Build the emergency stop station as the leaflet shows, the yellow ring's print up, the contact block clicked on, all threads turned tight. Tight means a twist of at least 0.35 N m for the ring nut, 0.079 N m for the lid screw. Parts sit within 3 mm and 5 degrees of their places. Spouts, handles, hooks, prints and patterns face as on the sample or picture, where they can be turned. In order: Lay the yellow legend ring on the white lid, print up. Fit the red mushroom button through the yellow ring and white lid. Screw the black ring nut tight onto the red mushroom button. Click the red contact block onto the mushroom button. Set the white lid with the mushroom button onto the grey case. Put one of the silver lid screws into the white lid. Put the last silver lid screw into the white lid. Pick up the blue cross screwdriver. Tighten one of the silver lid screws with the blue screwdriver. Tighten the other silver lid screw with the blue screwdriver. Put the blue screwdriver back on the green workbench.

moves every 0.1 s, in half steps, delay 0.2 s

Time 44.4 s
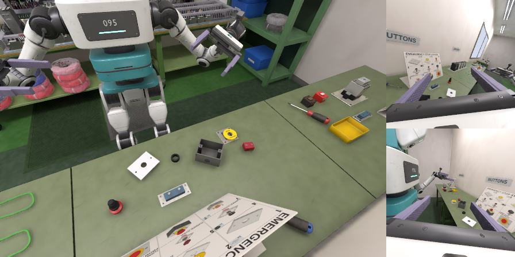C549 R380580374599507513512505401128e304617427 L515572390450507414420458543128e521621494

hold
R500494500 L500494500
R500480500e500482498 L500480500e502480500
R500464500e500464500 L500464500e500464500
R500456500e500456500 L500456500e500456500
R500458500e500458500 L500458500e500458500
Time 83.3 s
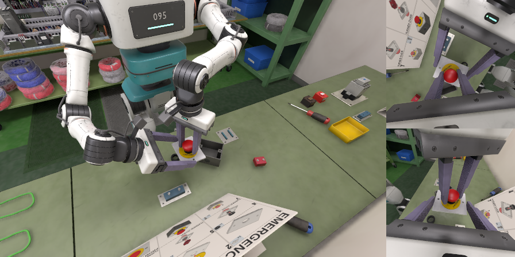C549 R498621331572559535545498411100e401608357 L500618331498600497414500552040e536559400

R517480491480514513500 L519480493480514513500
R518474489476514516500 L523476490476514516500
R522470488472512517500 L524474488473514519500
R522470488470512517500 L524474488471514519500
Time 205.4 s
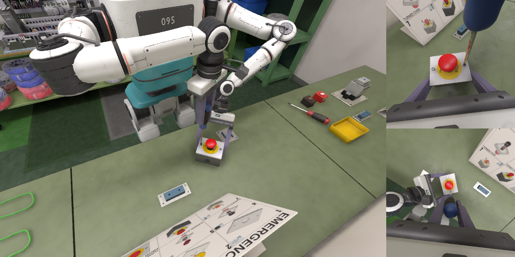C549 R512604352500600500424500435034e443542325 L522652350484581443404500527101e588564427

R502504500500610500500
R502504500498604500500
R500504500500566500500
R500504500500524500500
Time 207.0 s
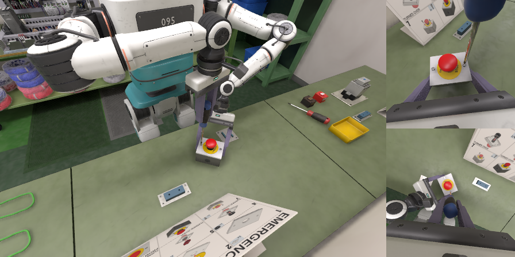C549 R512602352500600500443499418034e443541325 L522652350484581443404500527101e588564427

R500500498502390500500
R500500498500390500500
R500500500500392500500
R500500500500392500500
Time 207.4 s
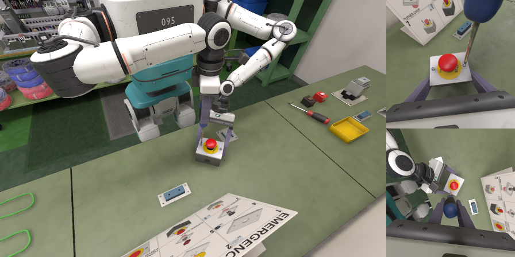C549 R512602352500600500521500402034e443544325 L522652350484581443404500527101e588564427

R500500498500390500500
R500500498500390500500
R502500498500392500500
R502500500500392500500
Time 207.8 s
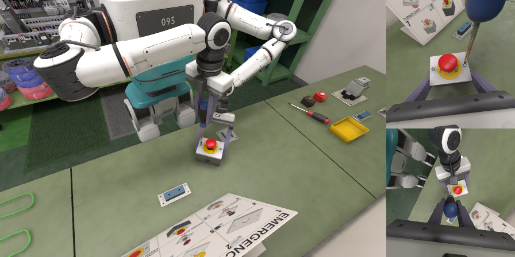C549 R512602351500600500586500449034e443546324 L522652350484581443404500527101e588564427

R500500500500390500500
R500500500500390500500
R502500500500392502500
R502500500500392500500
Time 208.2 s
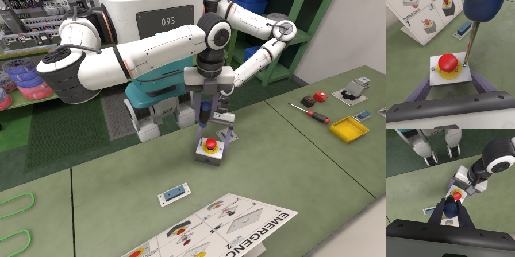C549 R512602351500600500596500529034e443547324 L522652350484581443404500527101e588564427

R502498502500390500500
R500498502500390500500
R500500502500392500500
R500502500500400500500
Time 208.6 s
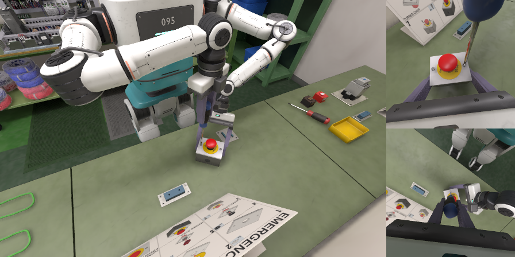C549 R513601351500600500544500590034e444548325 L522652350484581443404500527101e588564427

R500510500500436500500
R500518500
R500514500
R500506500500500500500
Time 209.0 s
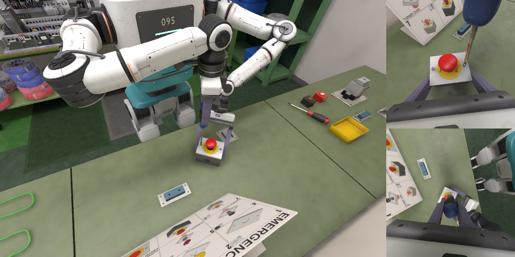C549 R513603352500600500497500600034e444550325 L522652350484581443404500527101e588564427

hold
hold
R500506498500546500500
R500506498500592500500
R498506498500610500500
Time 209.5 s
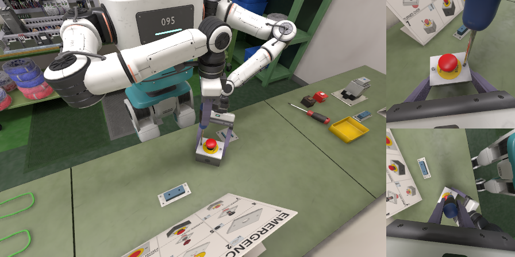C549 R513603352500600500501500600034e444550325 L522652350484581443404500527101e588564427

R498504498500610500500
R498504498500610500500e496492499
R498504498500612500500
R498504500500612500500
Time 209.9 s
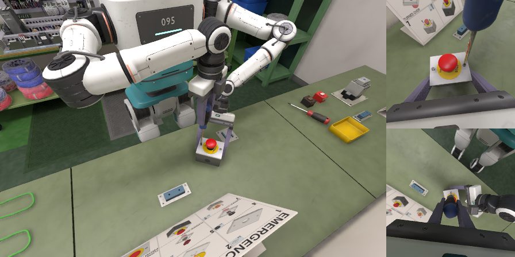C549 R513604351500600500572500569034e443549324 L522652350484581443404500527101e588564427

R500504500500610502500
R500504500500610502500
R498504500500610500500
R498504502500610500500
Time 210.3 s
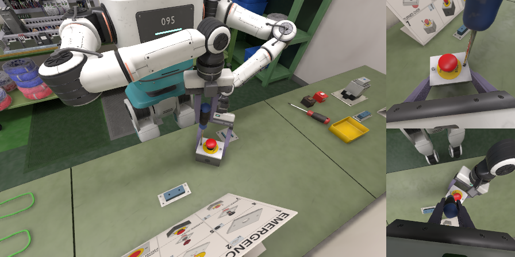C549 R512604351499600500600501494034e443548324 L522652350484581443404500527101e588564427

R498504502500612500500
R498504502500612500500
R500504502500610500500
R500504502500610500500
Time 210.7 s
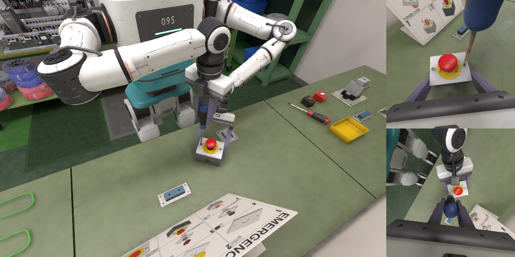C549 R512604352500600500563500422034e443547324 L522652350484581443404500527101e588564427

R500504502500610500500e498490500
R500504502500610500500
R500504502500612500500
R502504502500612500500
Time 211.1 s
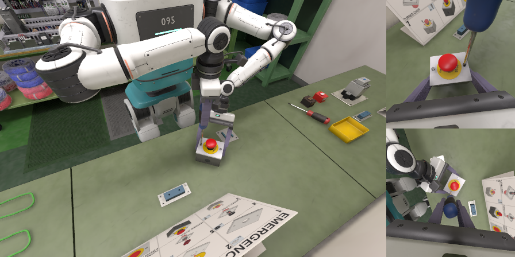C549 R512604352500600500487500401034e443545324 L522652350484581443404500527101e588564427

R502504500500612500500
R502504500500612500500
R502504500500612500500
R502504500498612500500
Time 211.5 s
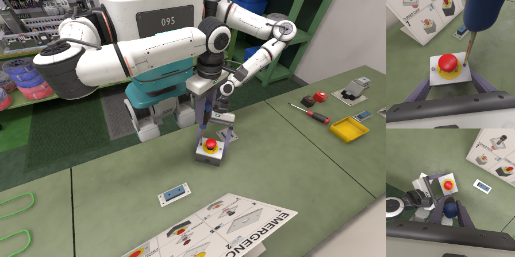C549 R512604352499600500419500442034e443544325 L522652350484581443404500527101e588564427

R502504500498606500500
R502504500500568500500
R500504498500528500500
hold
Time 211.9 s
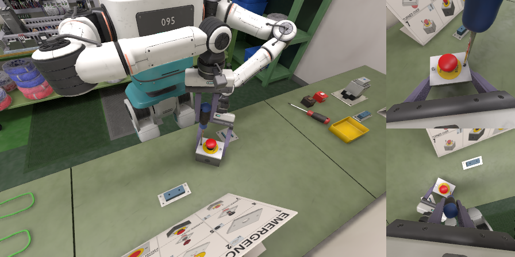C549 R513604352499600500401499512034e443543325 L522652350483581443404500528101e588563427

hold
R500492500
R502478500
R506456497
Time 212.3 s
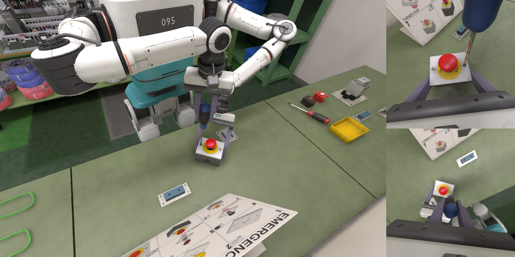C549 R512604352499600500401499517034e443542325 L522652350483580443404499528101e588563427

R516438497500498498500
R537446492500488498500
R558470482500480498500
R566492481500478498500
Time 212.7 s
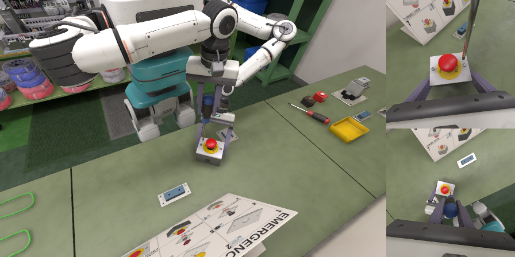C549 R516594351500600500401500514034e446537327 L522652350484581443404500527101e588564427

R558512482500480498500
R544528487498486498500
R531532491498490498500
R519528495
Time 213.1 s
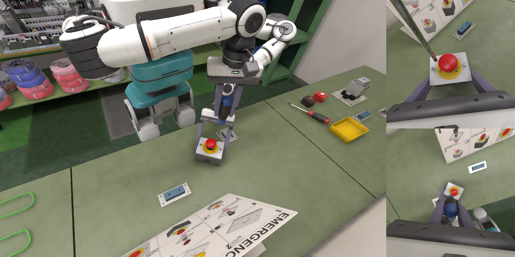C549 R529595347500600500400500500034e456538332 L522652350484581443404500527101e588564427

R508522497500498500500
R502512500
hold
R500500500
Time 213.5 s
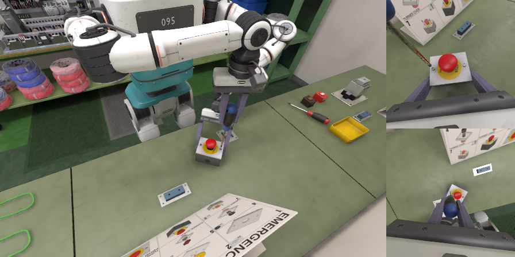C549 R531600347500600500400500497034e458541332 L522652350484581443404500527101e588564427

hold
R500500500500492500500
R500500500500458500500
R498500500500420500500
R498500498500404500500
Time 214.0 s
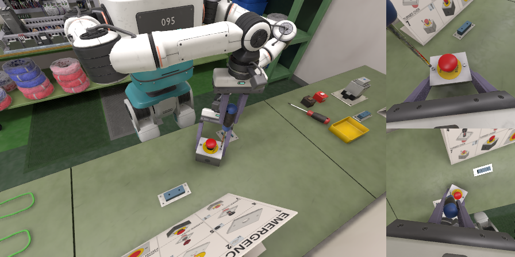C549 R531600347500600500400500491034e458541332 L522652350484581443404500527101e588564427

R498500498500400500500
R500500498500400500500
R500500498500400500500
R498500498500400500500
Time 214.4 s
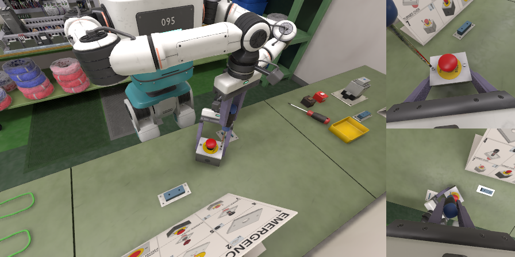C549 R531600346501600500431500427034e458542332 L522652350484581443404500527101e588564427

R498500498498398500500
R500498498498398500500
R502498500500400500500
R502500500500400500500
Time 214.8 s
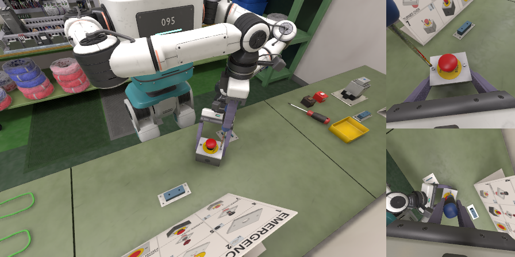C549 R531600346500600500501500400034e458543332 L522652350484581443404500527101e588564427

R500500498500400500500
R500500498500400500500
R502500498500400500500
R502500500498400500500
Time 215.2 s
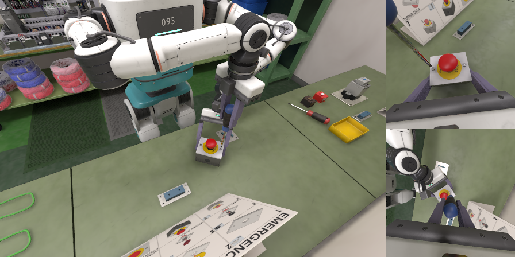C549 R531600346501600500569499428034e458544332 L522652350484581443404500527101e588564427

R502500500498398500500
R502500500500398500500
R502500500500400500500
R502500502498400500500
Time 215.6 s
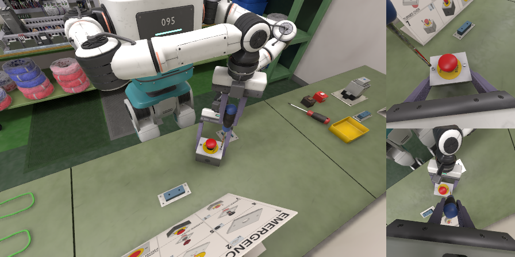C549 R531600345501600500600499495034e458544332 L522652350484581443404500527101e588564427

R502498502498400500500
R500498502498400502500
R500500500500398500500
R502500500500398500500
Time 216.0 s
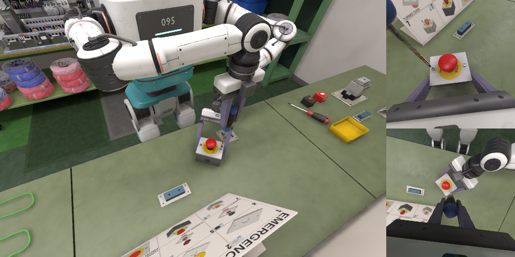C549 R532600346501600500576500565034e459544332 L522652350484581443404500527101e588564427

R500500502498406500500
R501508504498442500500
R498514502500480500500
R498516500
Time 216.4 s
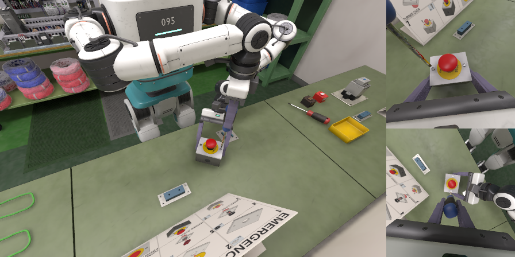C549 R532600346501600500516500599034e459545332 L522652350484581443404500527101e588564427

R500514500500508500500
R500510500500546500500
R500504498500586500500
R498502498500606500500
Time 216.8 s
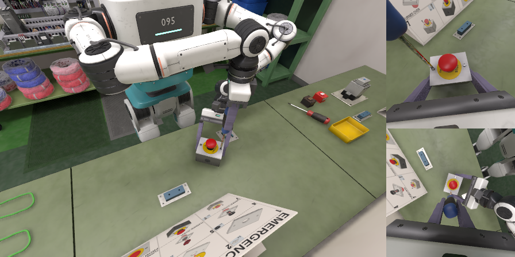C549 R532603346501600500519500598034e458547332 L522652350484581443404500527101e588564427

R498502498500610500500
R498502498500610500500
R498502498502610500500
R498502498502608500500
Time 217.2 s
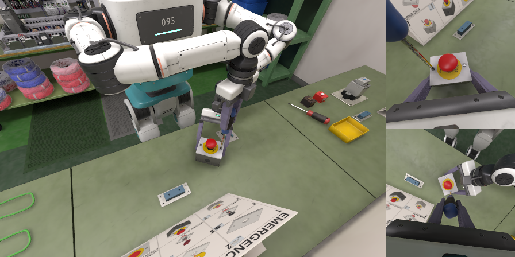C549 R532603346501600500583500557034e458546332 L522652350484581443404500527101e588564427

R498502500500608500500
R498502500500610500500
R498502500502610500500
R498502500502608500500
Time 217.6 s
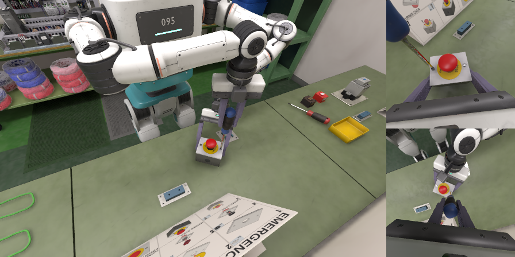C549 R531603346501600500598499478034e457546331 L522652350484581443404500527101e588564427

R498502500500608502500
R498502502500610502500
R498502502500610500500
R498502502502608500500
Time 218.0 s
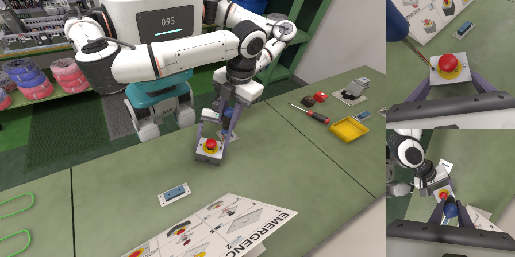C549 R531603346501600500550499413034e457545331 L522652350484581443404500527101e588564427

R498502500502608500500
R500502502502610502500
R500502502502610502500
R500502502500608502500
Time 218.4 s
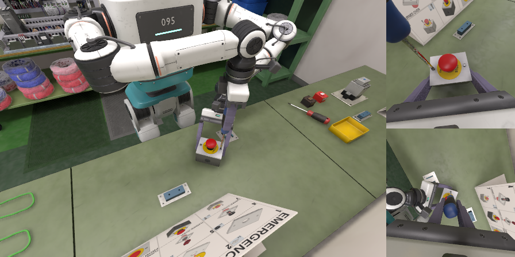C549 R531603346501600500471500404034e457545331 L522652350484581443404500527101e588564427

R500502502500608500500
R500502502500608500500
R502502502502610500500
R502502500502610502500
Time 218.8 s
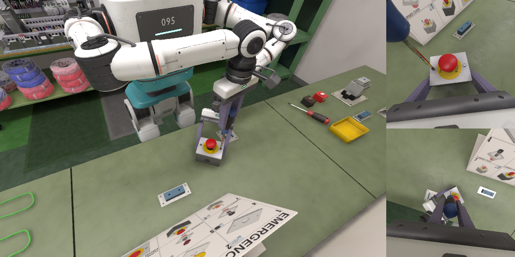C549 R531603347501600500410501456034e457544331 L522652350484581443404500527101e588564427

R502502500502602502500
R500502500500562500500
R500502500500522500500
R500502500
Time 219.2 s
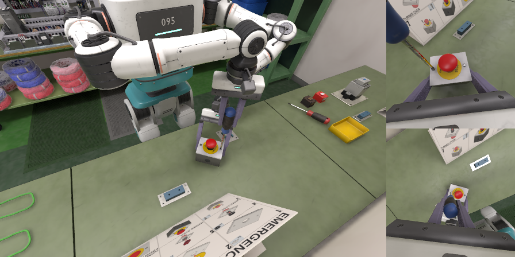C549 R531603347501600500405501530034e458543332 L522652350484581443404500527101e588564427

hold
hold
R500494500
R500486500500492500500
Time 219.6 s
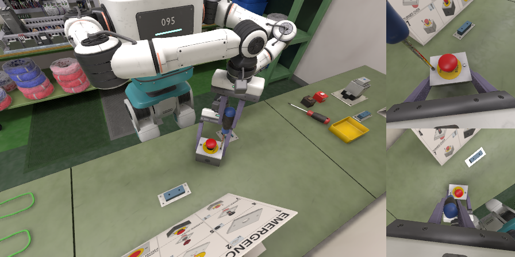C549 R531603347501600500406501535034e458543332 L522652350484581443404500527101e588564427

R500486500500454500500
R498492502500412500500
R498498500500394500500
R500500498498392500500
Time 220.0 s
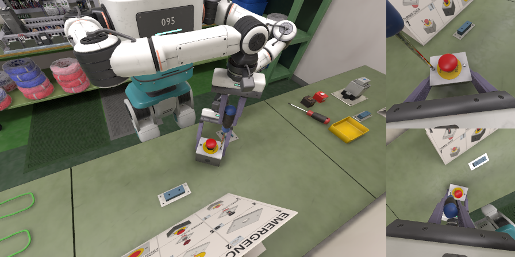C549 R531601347501600500400501501034e458543332 L522652350484581443404500527101e588564427

R500500498498392500500
R498500500500390500500
R498500500500390500500
R498500498500392500500
